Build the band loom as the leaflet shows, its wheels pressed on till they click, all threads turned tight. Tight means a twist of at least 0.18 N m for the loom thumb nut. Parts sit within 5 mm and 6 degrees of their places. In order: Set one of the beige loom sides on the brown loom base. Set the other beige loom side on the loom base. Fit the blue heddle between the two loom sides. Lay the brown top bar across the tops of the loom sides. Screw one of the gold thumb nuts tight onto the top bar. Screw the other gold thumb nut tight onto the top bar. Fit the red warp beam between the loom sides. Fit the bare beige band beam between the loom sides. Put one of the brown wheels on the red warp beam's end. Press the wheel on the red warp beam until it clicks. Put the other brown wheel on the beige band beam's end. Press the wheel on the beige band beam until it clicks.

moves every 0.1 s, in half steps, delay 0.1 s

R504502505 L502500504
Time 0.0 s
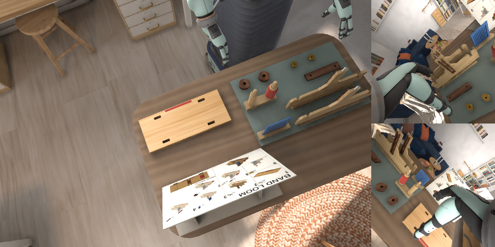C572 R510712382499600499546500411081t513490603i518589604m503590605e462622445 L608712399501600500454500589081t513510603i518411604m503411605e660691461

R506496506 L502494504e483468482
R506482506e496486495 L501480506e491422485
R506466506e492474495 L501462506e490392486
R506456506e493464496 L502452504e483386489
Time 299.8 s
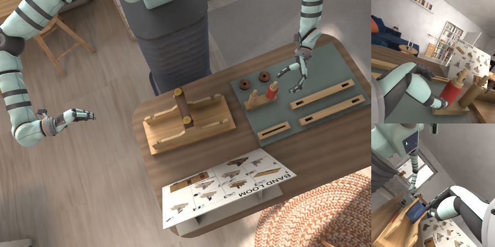C572 R399717328568571520568429520000t510539602i519540605m503544607e347673378 L574755367419534452449500586060t513497604i517425606m503424605e586684450

L464512486t500492500i500504500m500503500
L461514482t500503500i501500500m500501500
L464512482
L474508485
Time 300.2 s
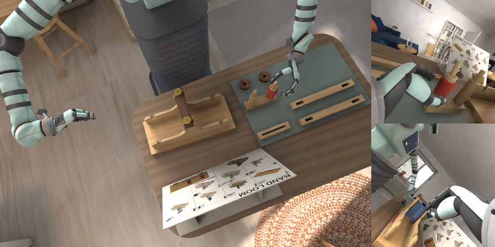C572 R399717328568571520568429520000t510539602i519540605m503544607e347673378 L567758364419534452449500586051t513491605i517428606m503427605e584687449

L484504492
L494502498
Ri501501500
hold
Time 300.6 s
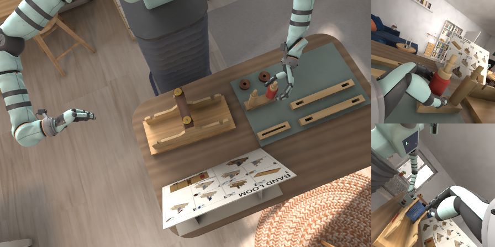C572 R399717328568571520568429520000t510539602i519540605m503544607e347673378 L563759362419534452449500586054t513494605i518427606m503427605e583689447

Rt501499500
Lt500497500i499502500m500503500
Lt500495500i499504500m500505500
Lm500505500
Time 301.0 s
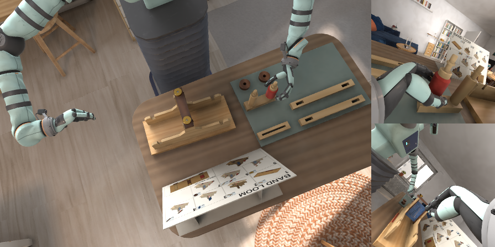C572 R399717328568571520568429520000t510538601i519538604m503543607e347673378 L563759362419534452449500586052t513493605i518428606m503428605e583689447

Lt500495500i500504500m500505500
Lt500496500i500504500m500505500
Lt500496500i500505500m500505500
Rt500499501 Lt500496500i500505500m500505500
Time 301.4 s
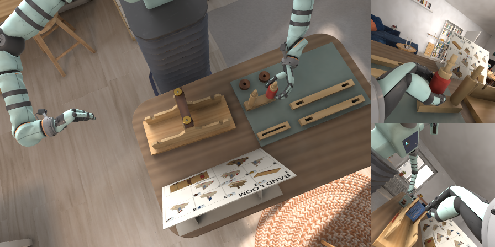C572 R399717328568571520568429520000t510538601i519538604m503543607e347673378 L563759362419534452449500586041t513488605i517433606m504435605e583689447

Lt500496500i500506500m500505500
Lt500496500i500506500m500505500
Lt500501500i500506500m500499500
Lt500497499i500503499m500501499
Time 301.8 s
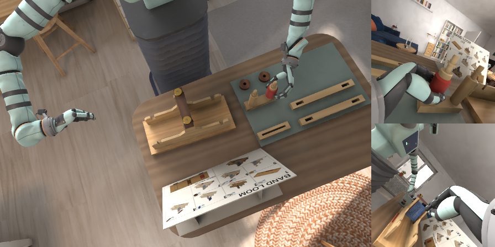C572 R399717328568571520568429520000t510538602i519538604m503543607e347673378 L563759362419534452449500586035t513486605i517439606m504438606e583689447

Rt501499500 Lt500492499i500504499m500502499
Lt501486498i500506498m500504499
Lt501488498
Lt501488498i500508498m500505499
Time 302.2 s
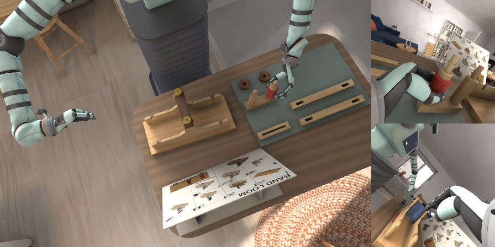C572 R399717328568571520568429520000t510538602i519538604m503543607e347673378 L563759362419534452449500586033t513484604i518439605m504438605e583689447

L499496502
hold
Lt501489498
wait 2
L501490503
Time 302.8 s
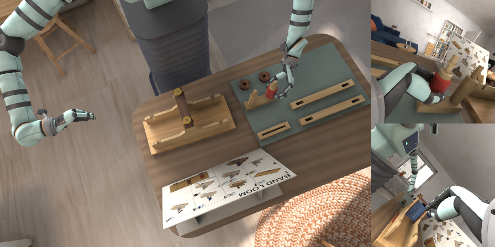C572 R399717328568571520568429520000t510538602i519538604m503543607e347673378 L562759362419534452449500586033t513485604i518439605m503439605e583689447

L501480503
L499466502499502497500
L497448501498504496500
L494428498493510488500e522444507
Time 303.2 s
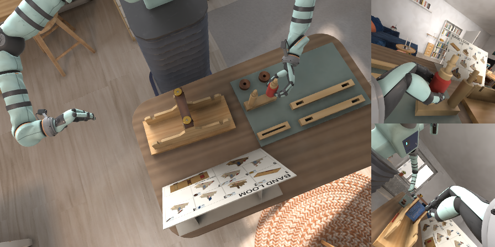C572 R399717328568571520568429520000t510538602i519539604m503543607e347673378 L562754362420536452449501586033t513485604i518439605m503439605e584686449

L488414497491520477500e522432502
L480406494488528471500
L472402492485532464500
L463408488484534461500
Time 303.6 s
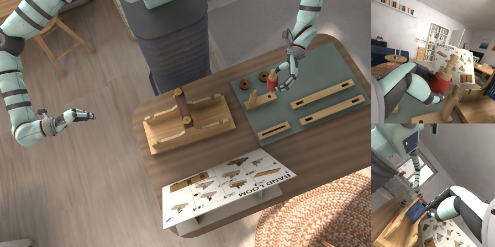C572 R399717328568571520568429520000t510538602i519539604m503543607e347673378 L559736361420547462465516592033t513485604i518440605m503439605e589672451

L452418486483536460500
L446432484483536460500
L443444482484536459500
L436456481484536459500
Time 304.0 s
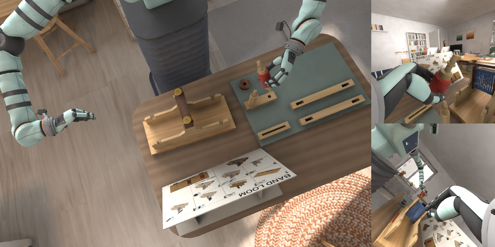C572 R399717328568571520568429520000t510538601i519539604m503543607e347673378 L549721357430567475498533594033t513485604i518440605m503439605e590659448

L434466481483536460500
Rm500498498 L431476482484536461500
L431488482484534461500
L433500483484534459500
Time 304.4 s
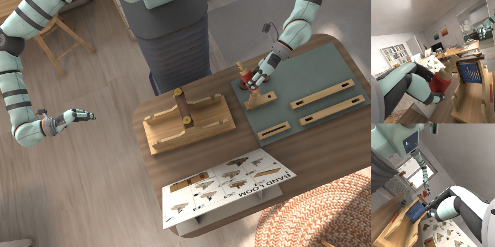C572 R399717328568571520568429520000t510538601i519539605m503543606e347673378 L534715353448584483535539585033t513485604i518440605m503439605e587650439

L434508484484534459500
L438518486484534461500
L439530487484534461500
L445540489484534459500
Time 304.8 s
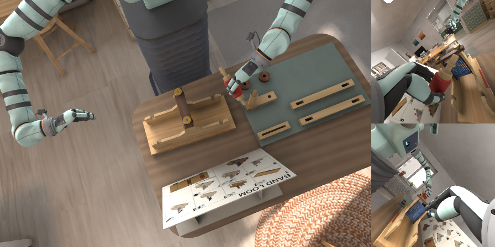C572 R399717328568571520568429520000t510538601i520539605m503543606e347673378 L520720349472594482567533567033t513485604i518440605m503439605e580645425

L452548490484534459500
L459558493484534459500
L466566497484532461500
L476568501486528467500
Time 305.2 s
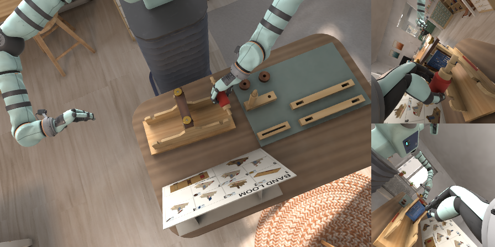C572 R399717328568571520568429520000t510538601i520539605m503543606e346673378 L511733346497597474589514542033t513485604i518440605m503439605e568644410

L484566502488522474500
L492556502495514482500
L498544503497506491500
L500528504
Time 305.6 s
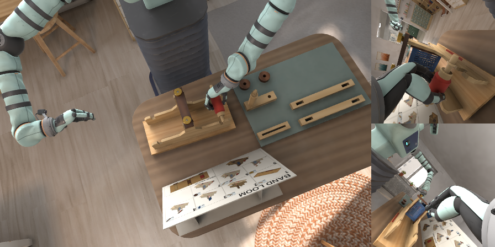C572 R399717328568571520568429520000t510538601i520539605m503543606e346673378 L508747345509594467596500528033t513485604i518440605m503439605e560650402

Ri500501500 L500514504
L501506503
hold
R501496503
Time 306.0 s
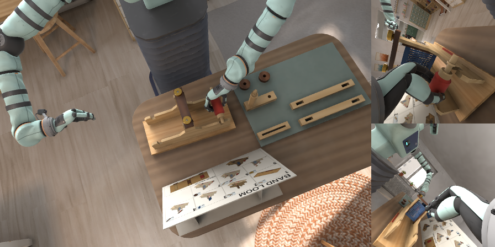C572 R399717328568571520568429520000t510538601i519538604m503543606e346673378 L508751345510594467596500528033t513485604i518440605m503439605e559655401

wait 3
Rt500499500 L502496504
L502494504
Ri501503501
hold
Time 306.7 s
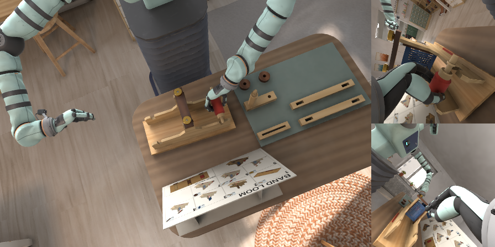C572 R399717328568571520568429520000t509538601i519538604m503543606e346673378 L508750345510594467596500528033t513485604i518440605m503439605e559655401

hold
L500504500
L498512499
L497520498498498499500
L498524499
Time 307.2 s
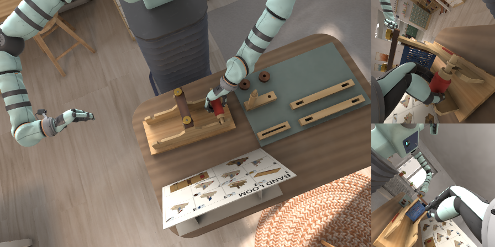C572 R399717328568571520568429520000t509538601i519539604m503543606e346673378 L507752345510594467596500528033t513485604i518440605m503439605e559656401

L499526502
L501526503499500502500
L501518503
L501510503
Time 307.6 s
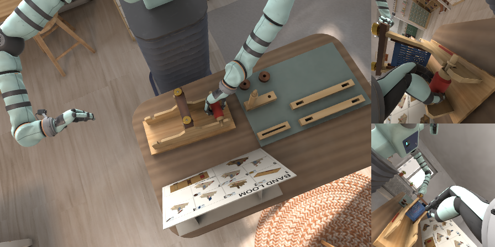C572 R399717328568571520568429520000t509538601i519539604m503543606e346673378 L507758344510594466596500529033t513485604i518440605m503439605e558663401

L501504503
Li499506499
hold
Ri500501501
